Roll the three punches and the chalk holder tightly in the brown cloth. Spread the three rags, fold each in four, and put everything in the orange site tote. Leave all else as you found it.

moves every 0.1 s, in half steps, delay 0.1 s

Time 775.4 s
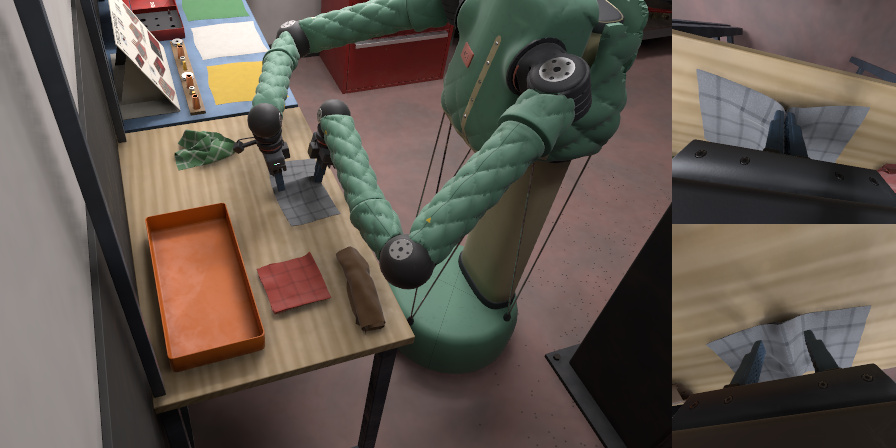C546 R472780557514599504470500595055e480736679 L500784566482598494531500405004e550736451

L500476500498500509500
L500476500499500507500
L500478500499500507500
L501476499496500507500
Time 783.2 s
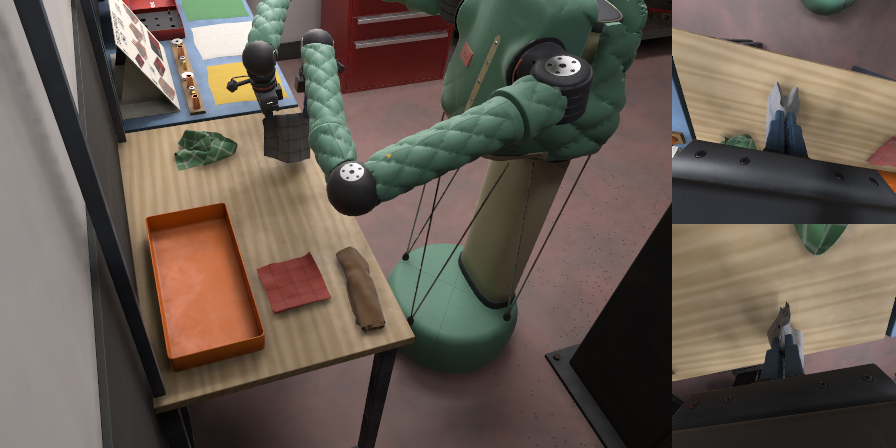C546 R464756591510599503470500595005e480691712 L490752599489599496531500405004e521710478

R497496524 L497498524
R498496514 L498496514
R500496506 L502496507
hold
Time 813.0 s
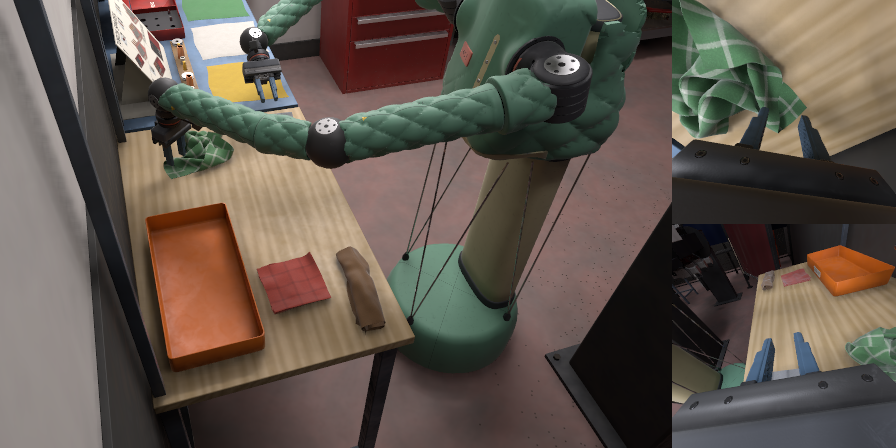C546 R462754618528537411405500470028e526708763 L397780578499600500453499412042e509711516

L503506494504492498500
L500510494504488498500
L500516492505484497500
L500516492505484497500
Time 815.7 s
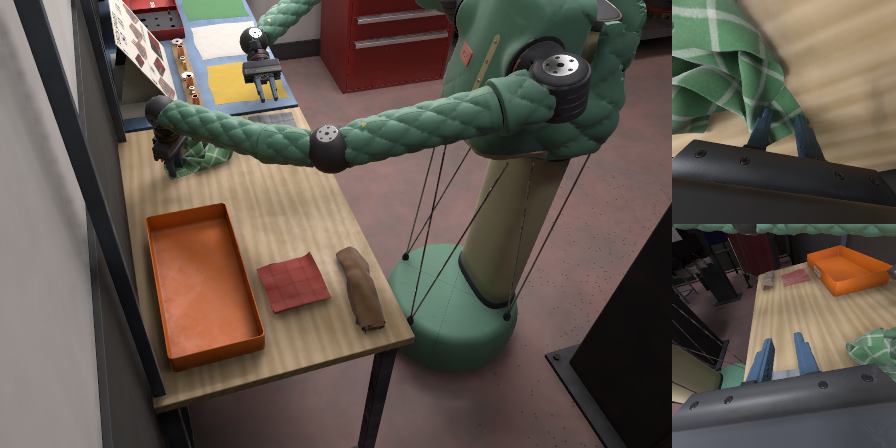C546 R462754618528537411405500470028e526708763 L396791577502600507470507405031e510717519

L506496503
hold
hold
hold
L504496498500500500513
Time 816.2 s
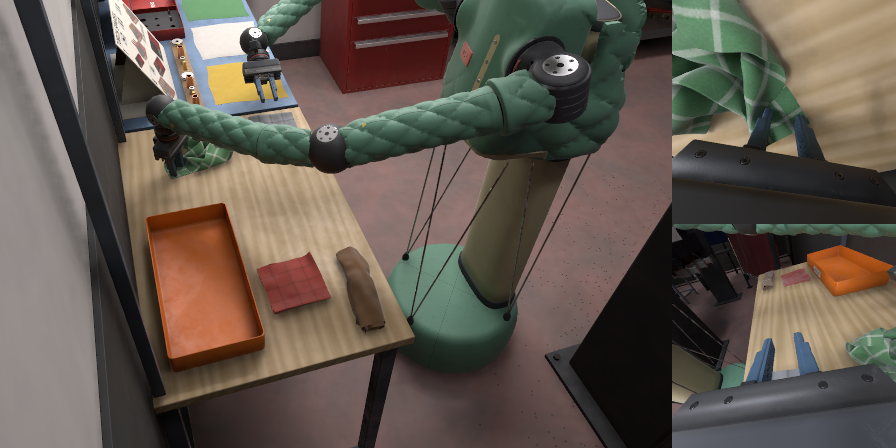C546 R462754618528537411405500470028e526708763 L396791577502600507470507405031e510718520

L504496501
L504496504
L506498505
L507496507501500501497
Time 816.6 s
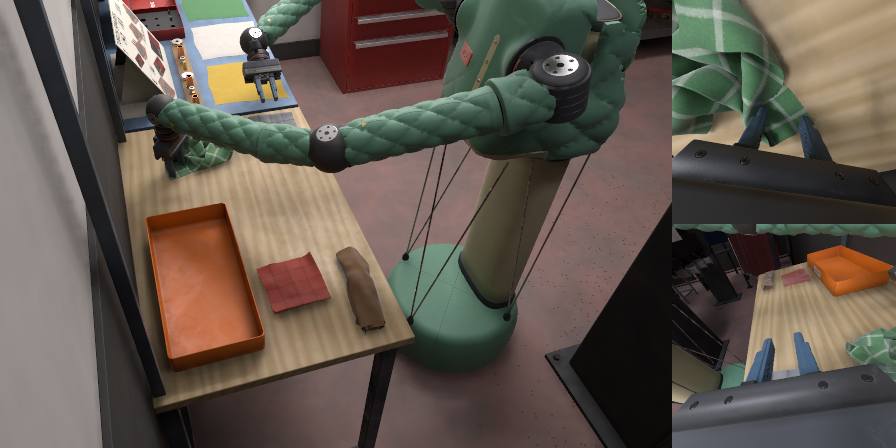C546 R462754618528537411405500470028e526708763 L396791578502600506470507405044e510718520

hold
L504498501500498500490
hold
L504496498500500500509
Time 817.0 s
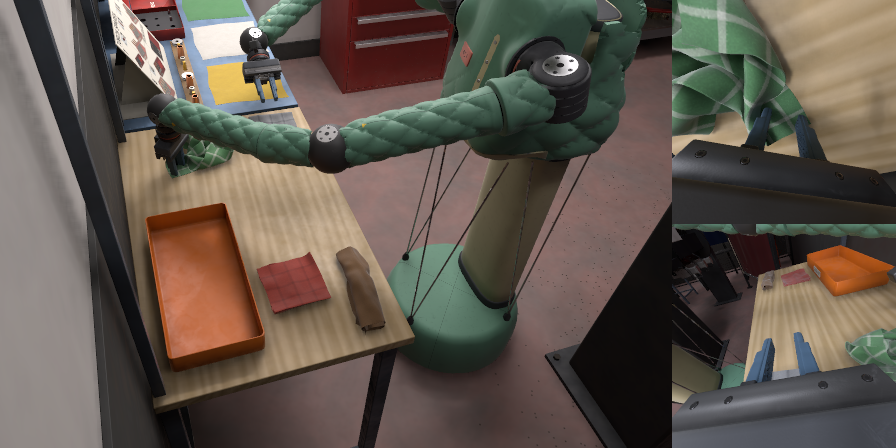C546 R462754618528537411405500470028e526708763 L397791579502600506471507405034e510718520

hold
hold
hold
hold
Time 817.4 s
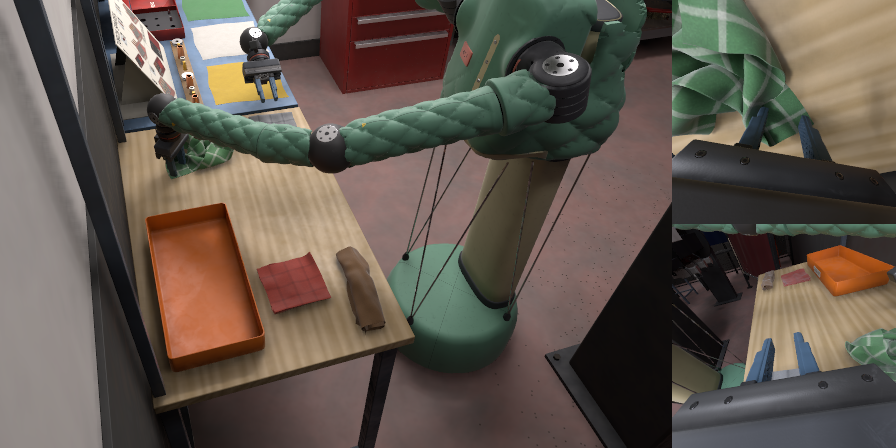C546 R462754618528537411405500470028e526708763 L397791579502600506471507405043e510718520

hold
L503500500
L503502500499500501500
L504502498496500502500
L504504498496500502500
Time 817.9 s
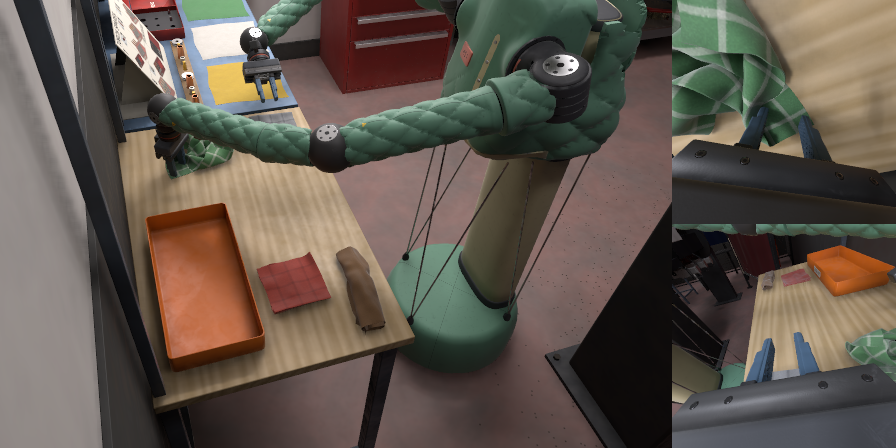C546 R462754618528537411405500470028e526708763 L397791579501600505471506405043e510718520

L504504498495500503500
L504504498495502503500
L504502498496500502500
hold
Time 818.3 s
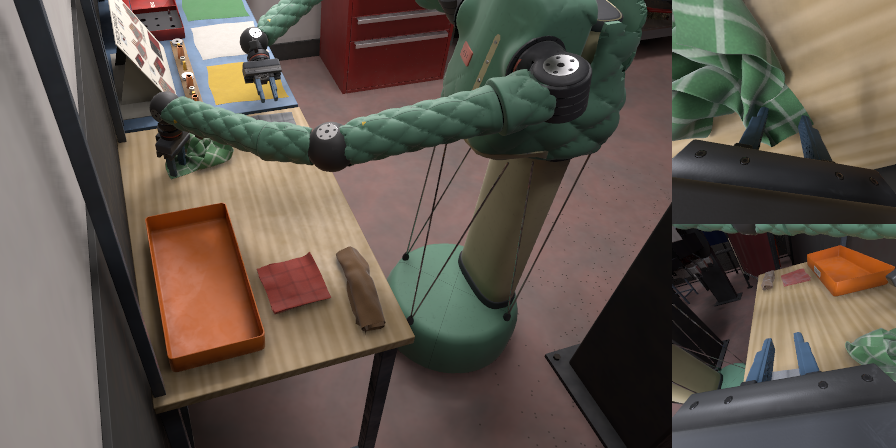C546 R462754618528537411405500470028e526708763 L397791579500600501470501405043e510717521

L504502498500500500500
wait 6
L504504498500500500490
L504504498500500500490
L504502498500500500490
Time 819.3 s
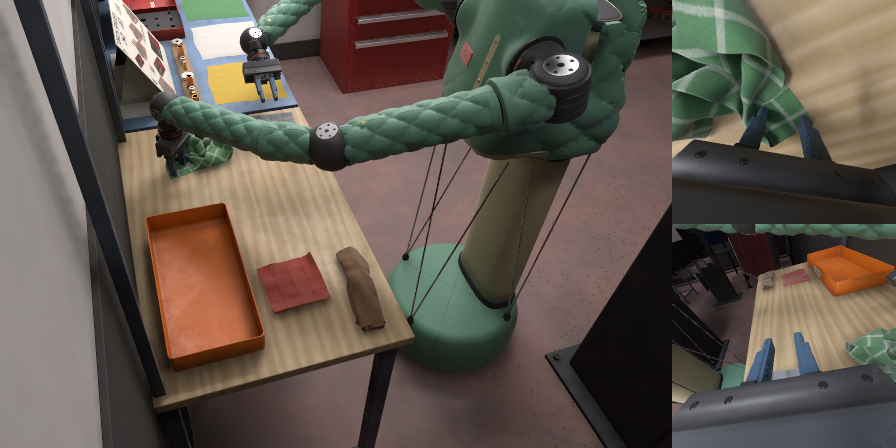C546 R462754618528537411405500470028e526708763 L397791579500600501470501405043e510717521

hold
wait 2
L504504498500500500493
hold
hold
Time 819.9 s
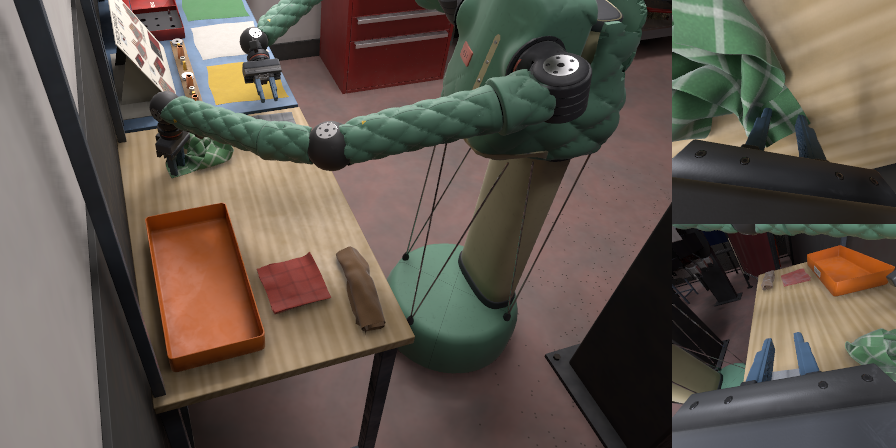C546 R462754618528537411405500470028e526708763 L396791579500600500470500405034e509717521

L504502498
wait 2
L504502498501500501492
hold
L504504498
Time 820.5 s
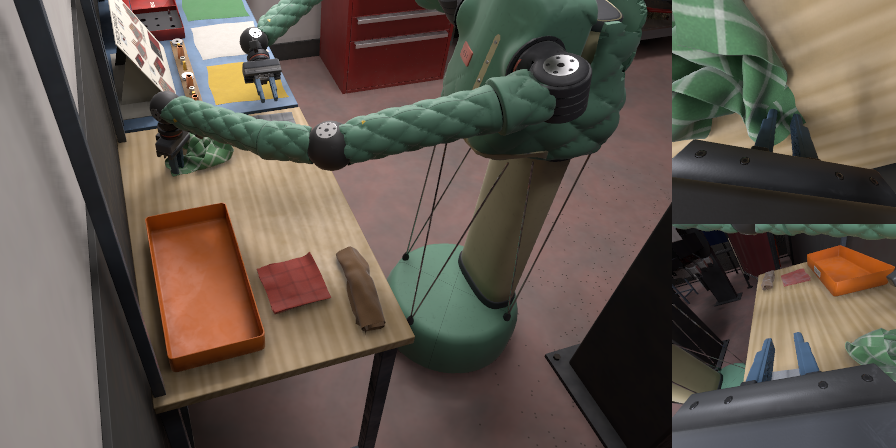C546 R462754618528537411405500470028e526708763 L396791579500600500470500405020e509717521

hold
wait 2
L506504500501500499493
hold
L504502498500500500493
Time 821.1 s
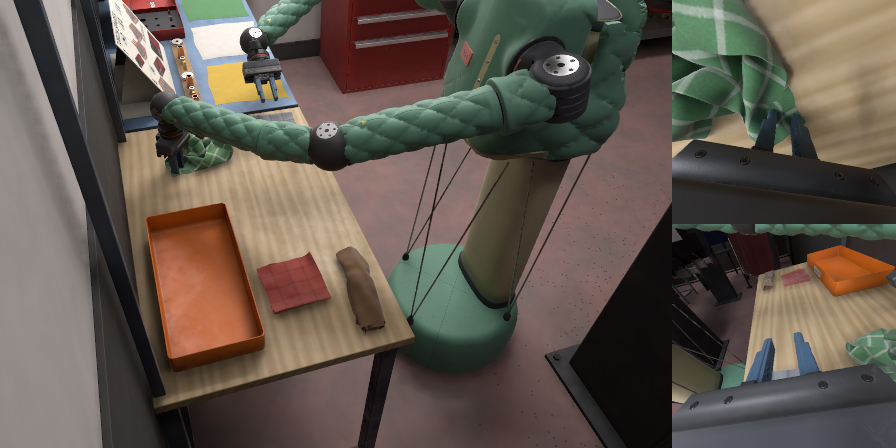C546 R462754618528537411405500470028e526708763 L397791579500600500470500405020e509717521

L504504498
hold
hold
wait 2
L504504498503500500494
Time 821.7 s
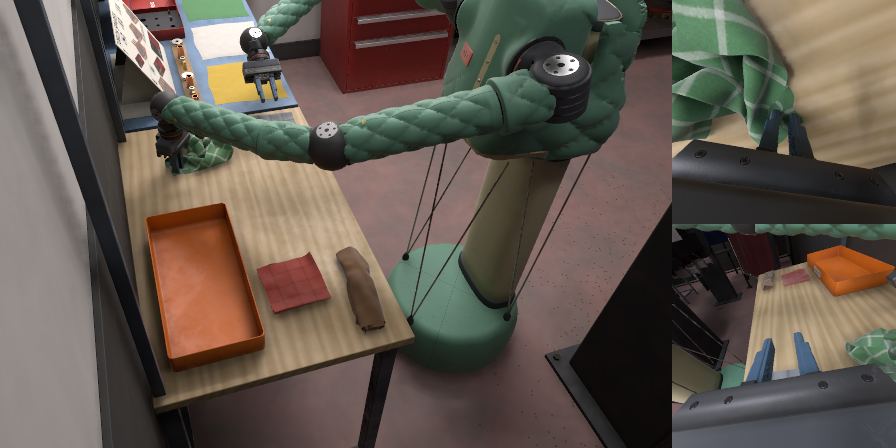C546 R462754618528537411405500470028e526708763 L397791579500600500470500405013e509717522

hold
hold
L506502500500500500500
hold
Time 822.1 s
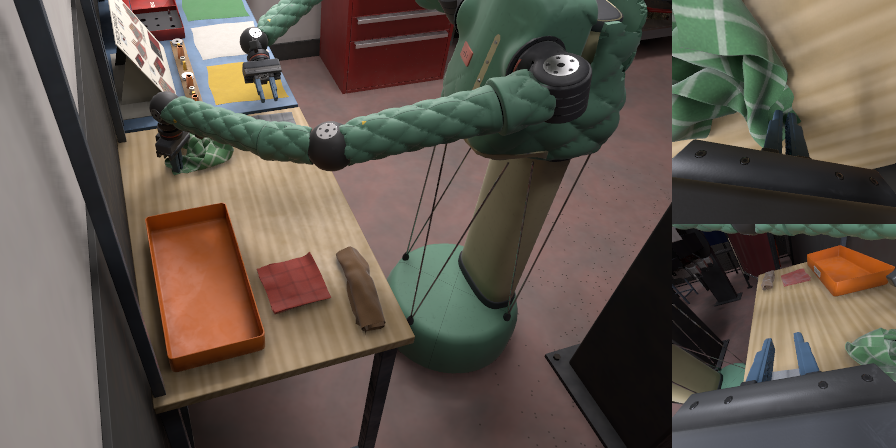C546 R462754618528537411405500470028e526708763 L397791579500600501470500405006e510717521

L504502498500500500503
hold
hold
hold
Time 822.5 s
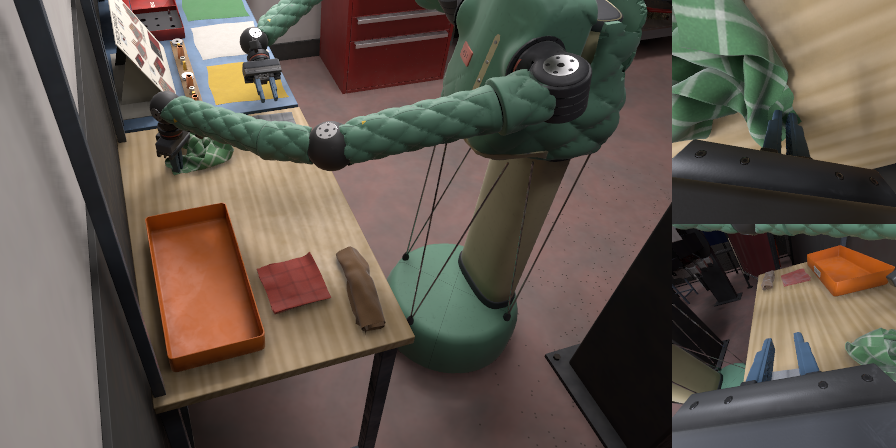C546 R462754618528537411405500470028e526708763 L397791579500600500470500405007e509717521

hold
hold
L504504498500500500495
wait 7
L504502498
hold
L504504498
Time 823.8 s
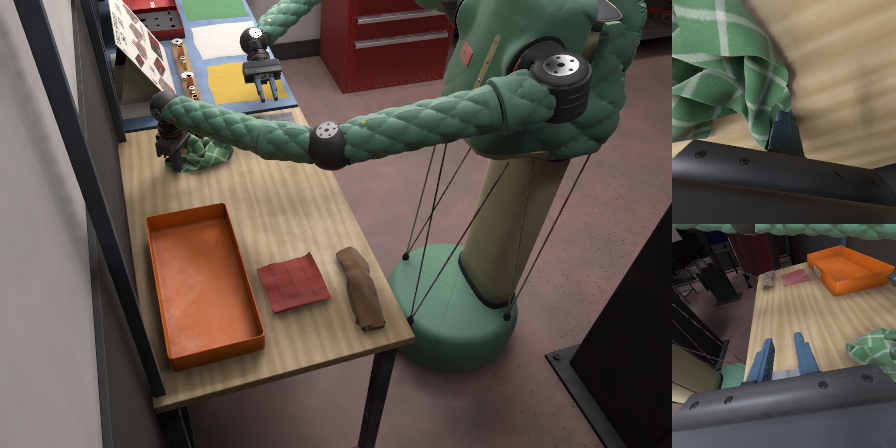C546 R462754618528537411405500470028e526708763 L397791579500600500470500405000e509717522

hold
hold
hold
hold
hold
hold
hold
L504502498
hold
L504504498
hold
hold
hold
hold
hold
hold
hold
L504502498
hold
L504504498
hold
hold
hold
hold
hold
hold
hold
hold
hold
L504502498
hold
L504504498
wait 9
L504498498
L504500498
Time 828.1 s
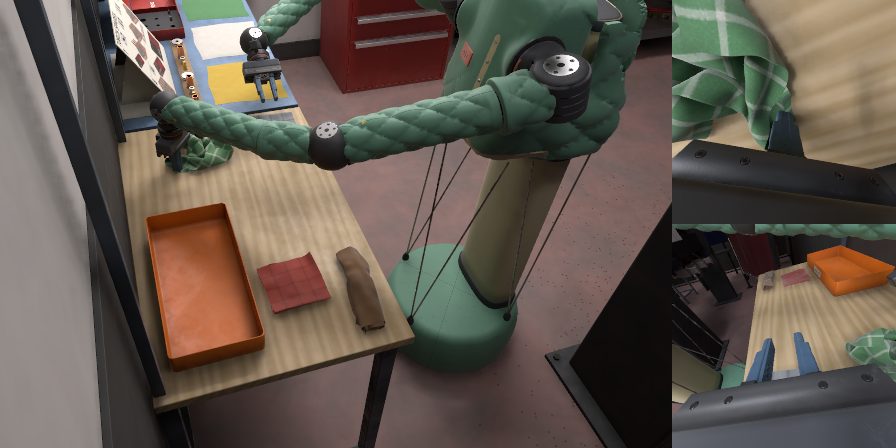C546 R462754618528537411405500470028e526708763 L397791579500600500470500405000e509717522

L503496497
L504492498
L504488498
L504486498
L504486498
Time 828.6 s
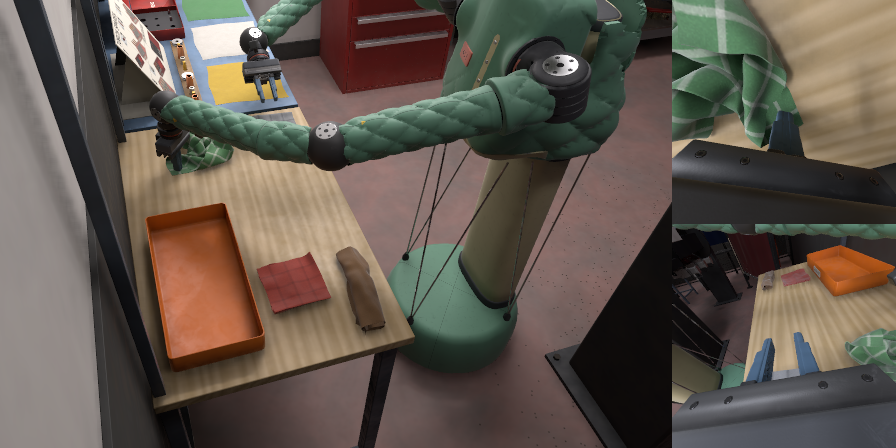C546 R462754618528537411405500470028e526708763 L396791579500600500470500405000e509717521

L504490498
hold
hold
hold
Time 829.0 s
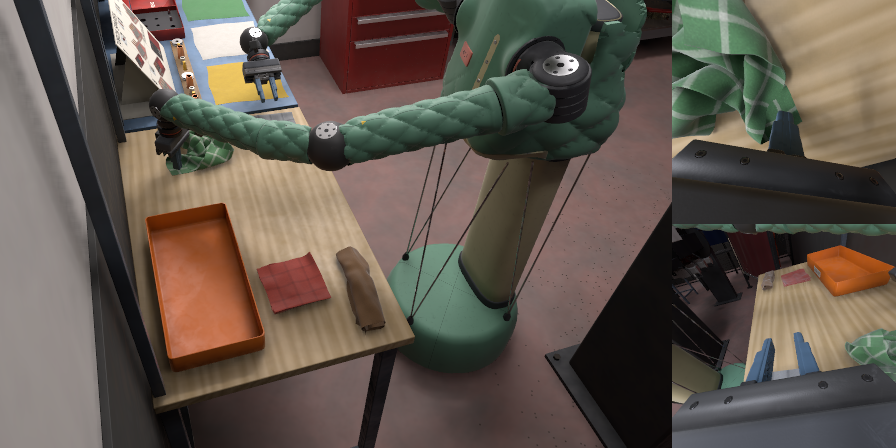C546 R462754618528537411405500470028e526708763 L396789579500600500470500405000e509717521

L504494498501500501536
L504490498
L504484496
L501478496
L500472494
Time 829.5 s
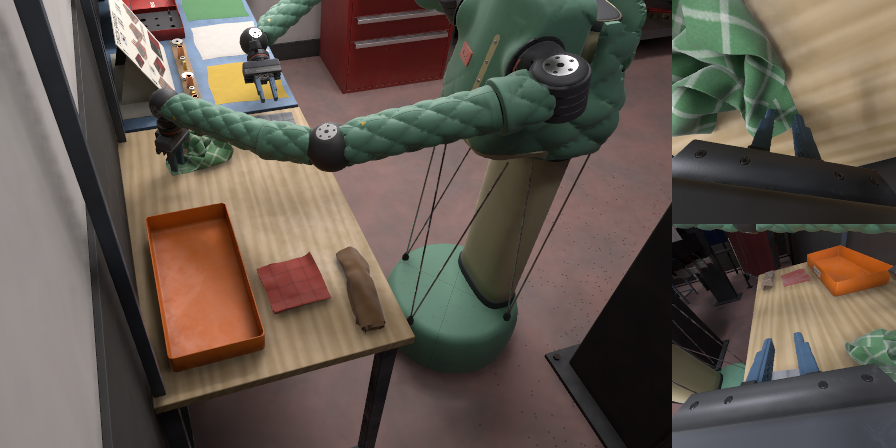C546 R462754618528537411405500470028e526708763 L397788579500600501470501405035e510716519

L501470496
L500470494500498500500
L498472496
L493476502500496500500
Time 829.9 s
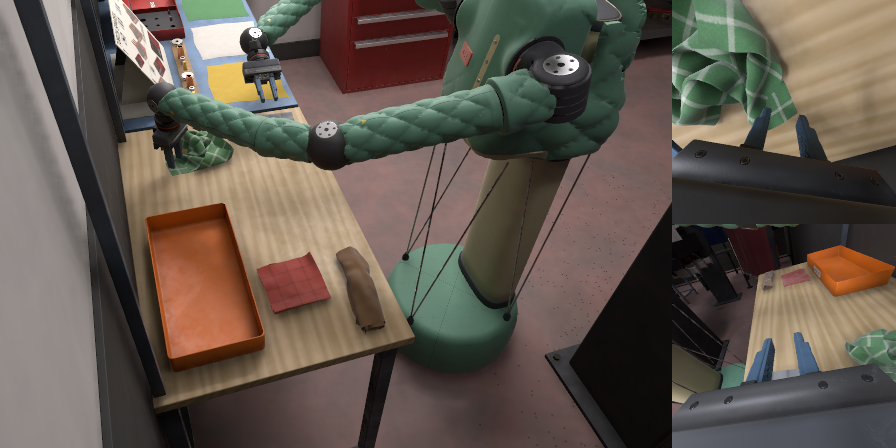C546 R462754618528537411405500470028e526708763 L396783578500600501470501404036e509714518

L489482506500492500500
L485484511500488500500
L482486511500488500500
L482486511499488501500
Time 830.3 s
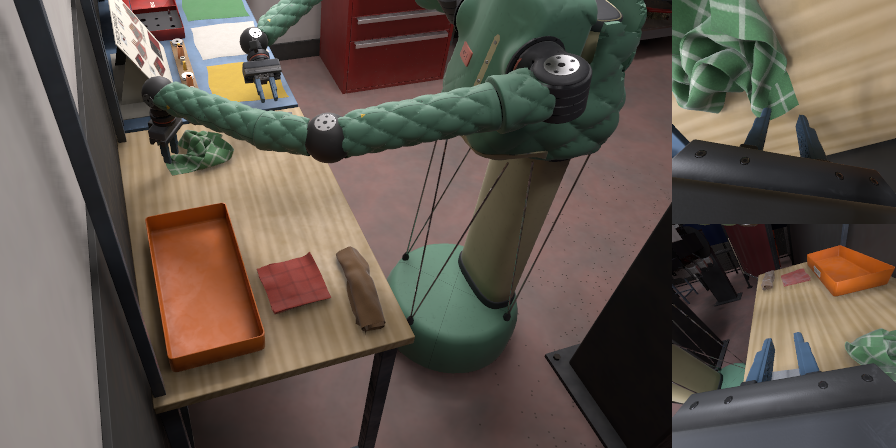C546 R462754618528537411405500470028e526708763 L393779579500600501475501403036e508711523

L485486511499488501500
L486486512500488500500
L489488509500490500500
L497490506500494500500
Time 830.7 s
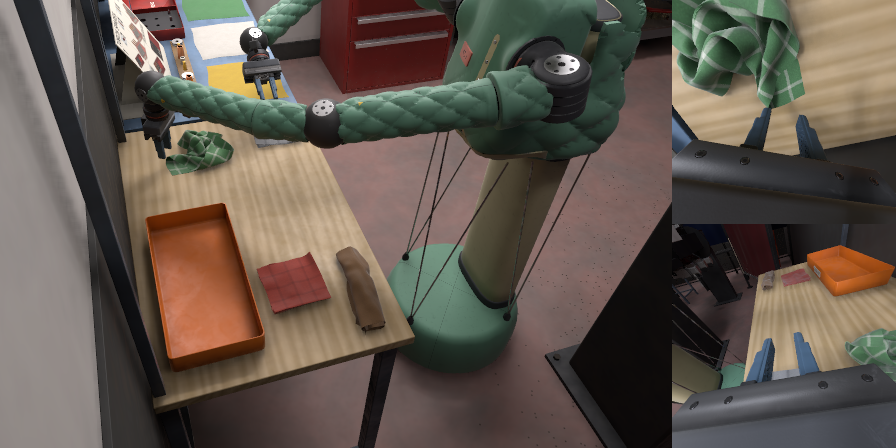C546 R462754618528537411405500470028e526708763 L388777582500600500484500401036e507709534

L501492501499496501500
hold
hold
hold
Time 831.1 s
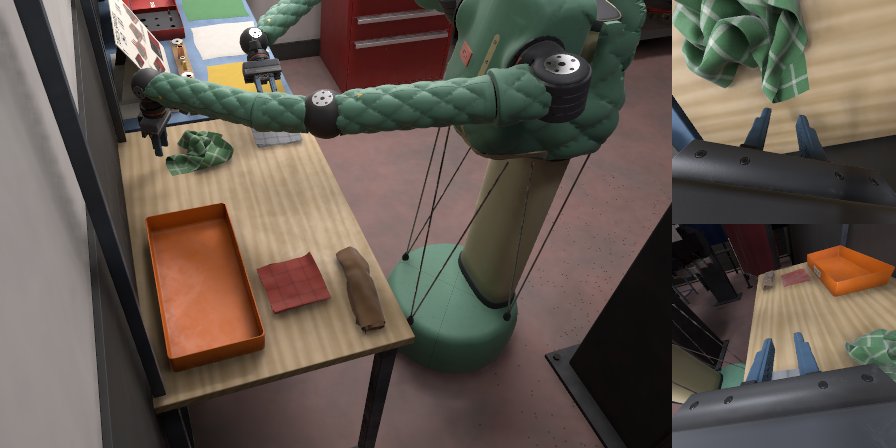C546 R462754618528537411405500470028e526708763 L386777583500600500487500401036e506707539

hold
hold
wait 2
L511496499500498500504
L511498502501494501500
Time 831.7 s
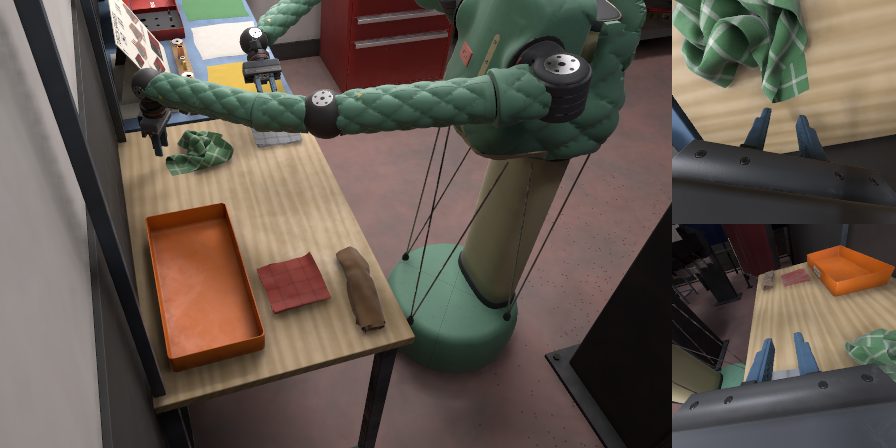C546 R462754618528537411405500470028e526708763 L386777583500600500487500401036e506707539

L514504505501486501500
L515508508500480500500
L515512511500476500500
L518514513500474500500
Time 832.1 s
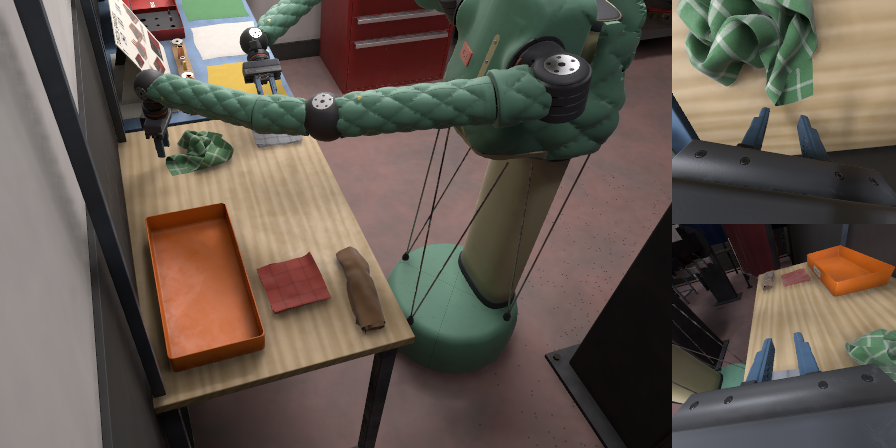C546 R462754618528537411405500470028e526708763 L387779585500600500498500400040e506709538

L519516512500474500500
L516516512501474501500
L515516511501478501500
L513516506500486500500
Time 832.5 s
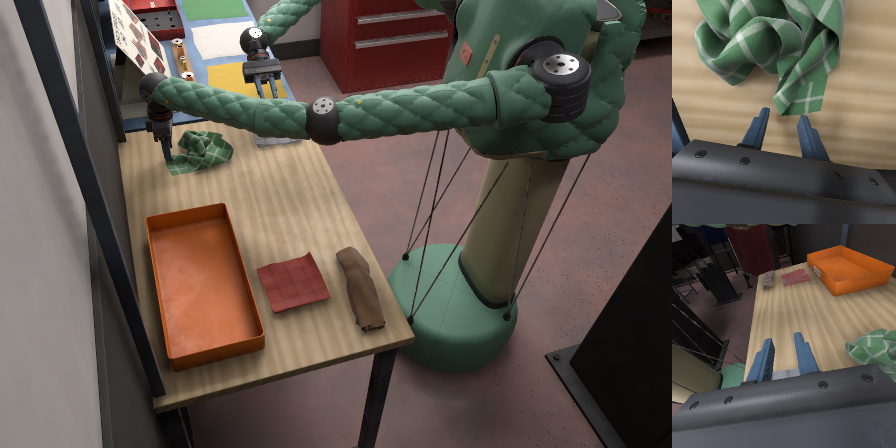C546 R462754618528537411405500470028e526708763 L389783588500600500517500402040e507712538

L513518504500492500500
L510520501
L510520498
L510516501
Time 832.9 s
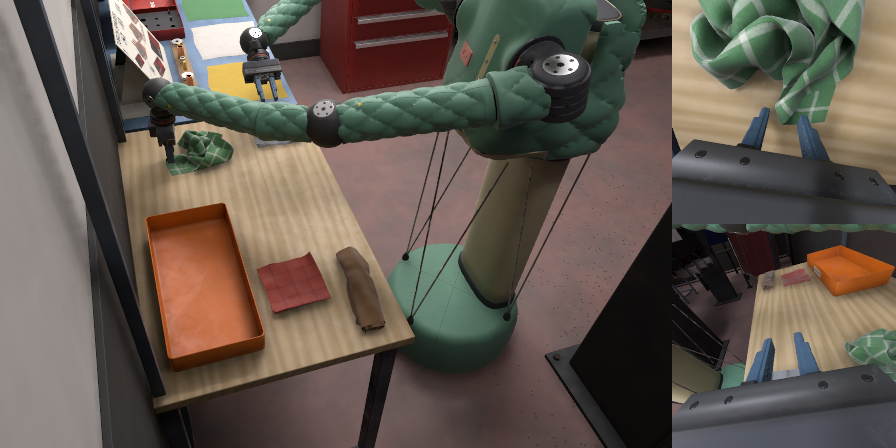C546 R462754618528537411405500470028e526708763 L390788589500600500522500403040e508714539

L510510498
L508502500
hold
hold
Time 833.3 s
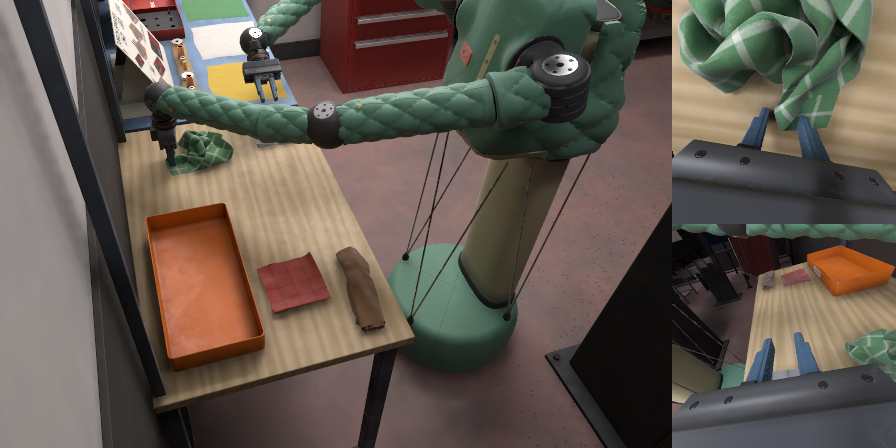C546 R462754618528537411405500470028e526708763 L390791589500600500522500403040e508716540

hold
L507496498500500500460
hold
hold
hold
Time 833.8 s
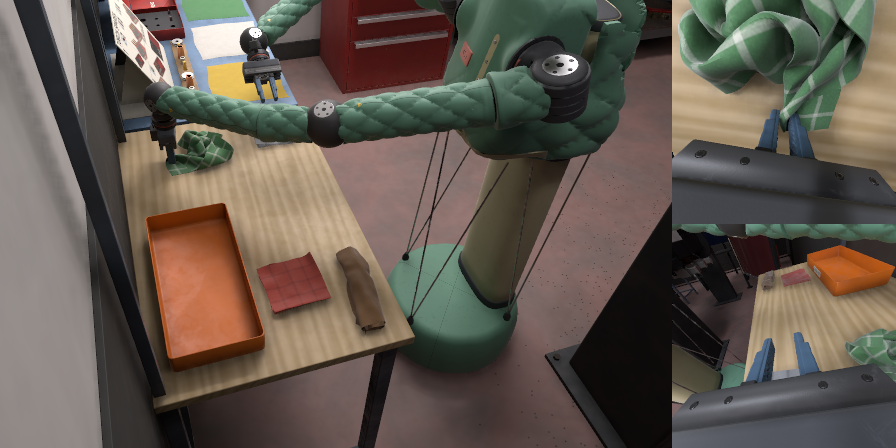C546 R462754618528537411405500470028e526708763 L390791589500600500522500403005e508716541

hold
hold
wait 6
L510488498e501486541
L511478497
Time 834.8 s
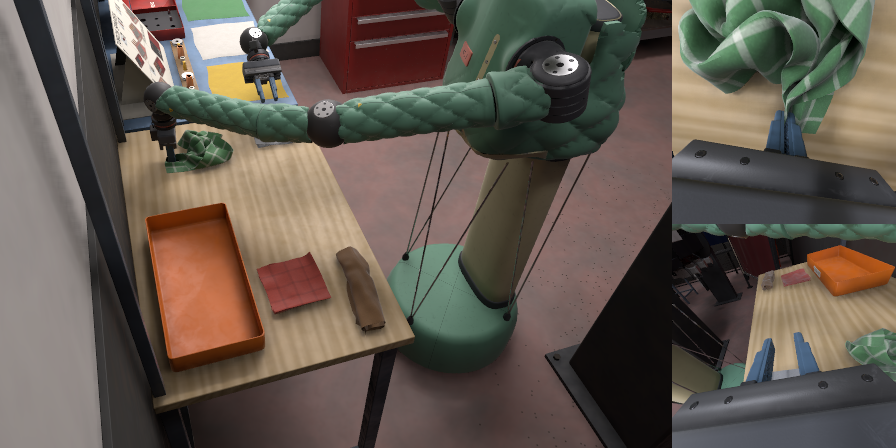C546 R462754618528537411405500470028e526708763 L390791589500600500522500403002e508716541

L514458494501498501500
L517444493
L519434490
L521430492501498499500
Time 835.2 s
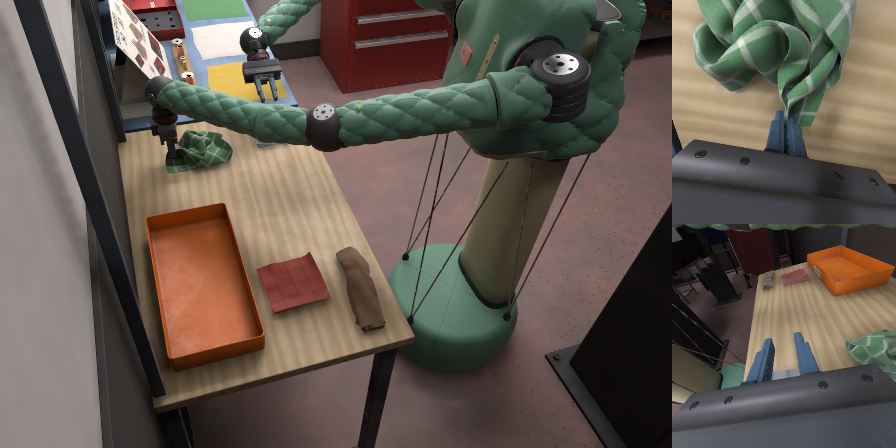C546 R462754618528537411405500470028e526708763 L392784588499600500523500403002e508713533

L522424493500496500500e492470490
L522424493500496500500
L526426491500496500500
L530428487501496499500
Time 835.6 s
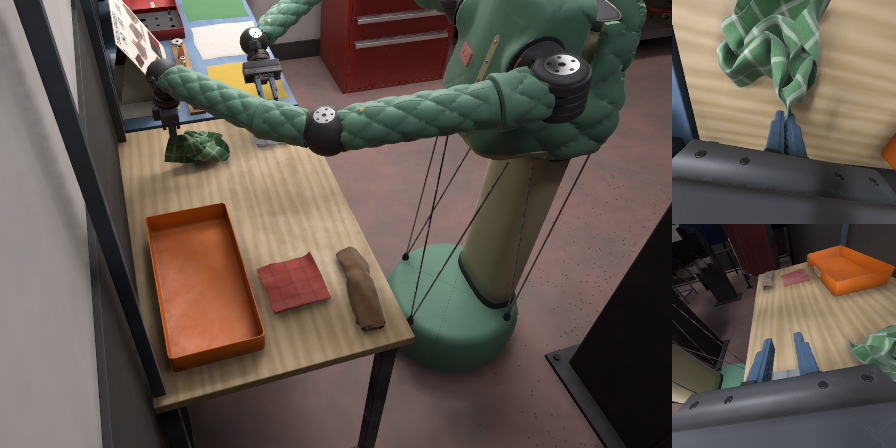C546 R462754618528537411405500470028e526708763 L396770587499600500525500403002e507708523

L533434484501494499500
L535434485501494499500
L536432487500494500500e499474480
L536432487500494500500
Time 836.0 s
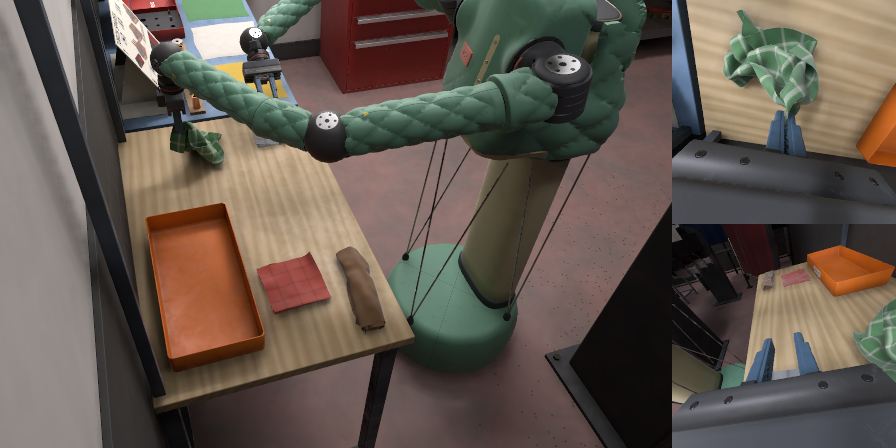C546 R462754618528537411405500470028e526708763 L402756584499600500529501404002e508704512

L537432485
L536434484501496499500
L536434487500494497500
L536434484500494497500
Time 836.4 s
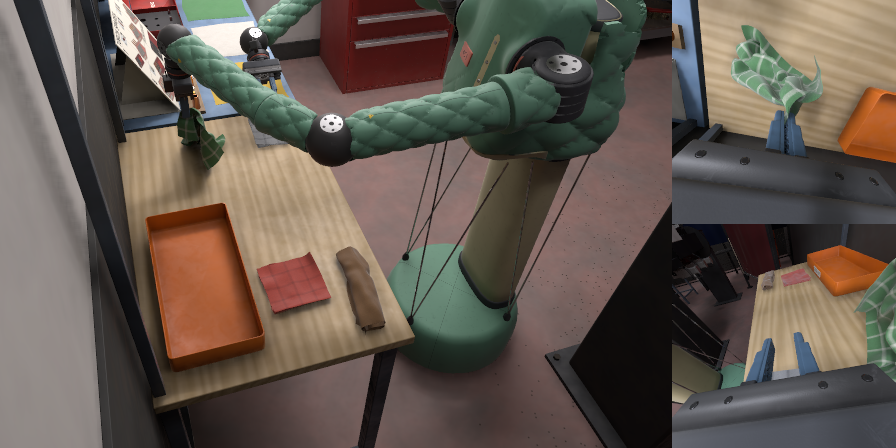C546 R462754618528537411405500470028e526708763 L409743582499600500532501405002e510698503

L542438484500494500500e503480481
L547444478500494500500e508478470
L551450476500494500500
L555454474501492499500
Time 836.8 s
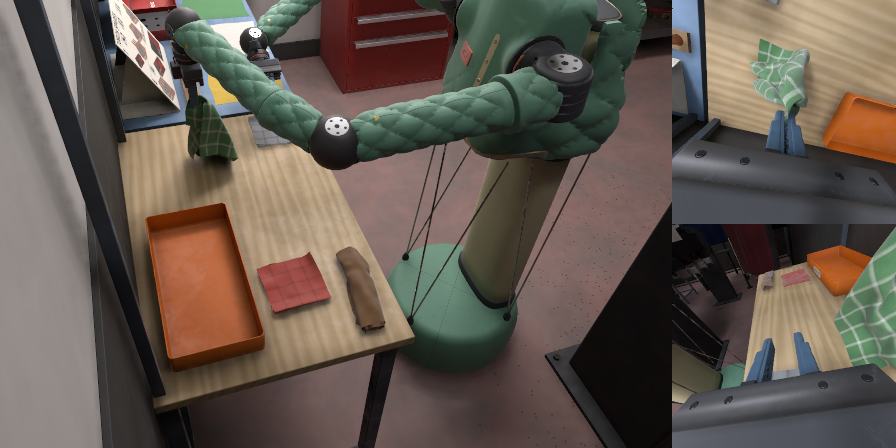C546 R462754618528537411405500470028e526708763 L417730578499600500536500407002e512693494

L558456474501492499500
L558456474501494499500
L557456473499494499500e515462462
L555456474499494499500e516450461
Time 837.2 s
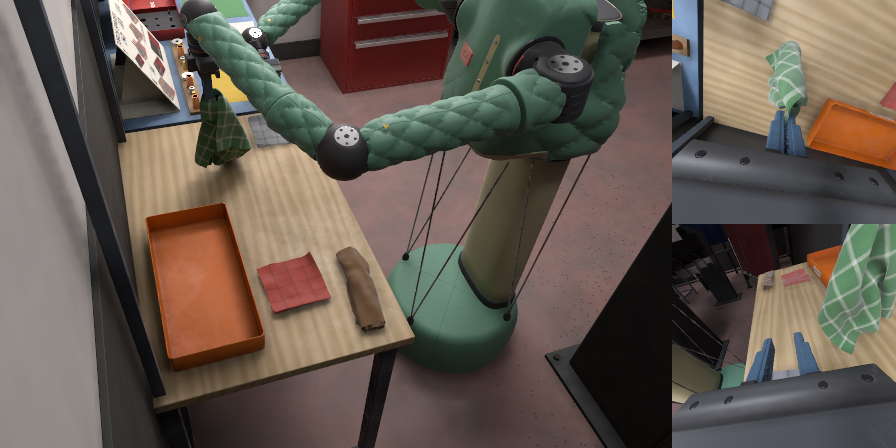C546 R462754618528537411405500470028e526708763 L428721573499600501541501409002e516692484

Re490508491 L558454474500494500500e516466464
Re490502491 L559456473501492499500e519468464
L558454471501492499500e521448462
Re490512491 L558458471501494499500e521460465
